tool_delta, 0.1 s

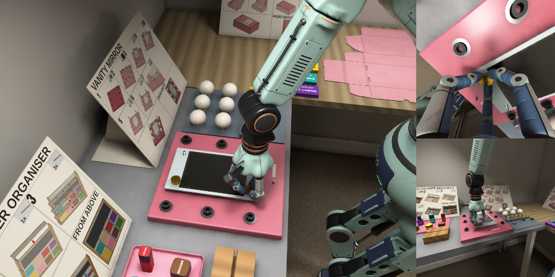R 108 787 654, 0 100 0, -33 0 94, 17, tips 0 -16 145, 17 3 145, -12 13 145. Base. Camera 841, 0 68 73, 100 -1 0

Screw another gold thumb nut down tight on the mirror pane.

R500500499500501522485t500519490i470496483m520477483
